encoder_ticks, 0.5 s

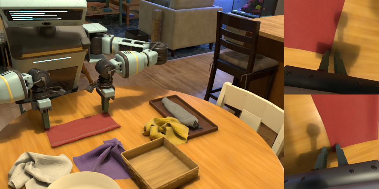R joints 116 32 -89 138 73 -96 15, 363 -97 23, 18 1 -98, 98 0 18, 24. L joints 123 50 -95 139 86 -86 -2, 352 181 22, -2 -1 -100, -100 1 2, 14. Torso joints 293. Base. Camera 1423 -283 717, -75 47 -47, 51 86 5
3365,2410,1040,3613,2874,959,2216,24,3447,2618,968,3625,3027,1064,2028,14,293,0,0,2048

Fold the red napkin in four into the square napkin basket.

3357,2410,1054,3601,2930,963,2207,24,3445,2614,972,3626,3057,1058,2031,14,293,0,0,2048
